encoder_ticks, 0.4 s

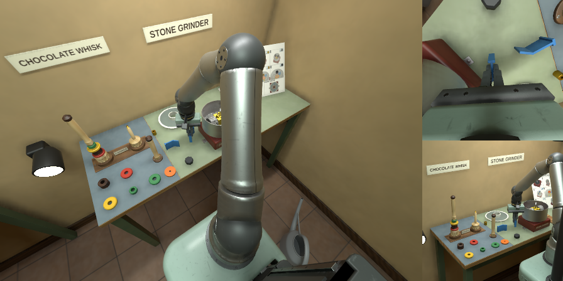R joints 37 37 30 109 -27 42 39, 518 -115 61, 0 0 -100, 50 87 0, 4. Torso joints 494. Camera -5 108 699, 52 -35 -78, -55 -83 0
2469,2465,2393,3285,1738,2523,2489,4,494

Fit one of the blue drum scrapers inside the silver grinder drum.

2551,2395,2479,3242,1783,2646,2348,0,494
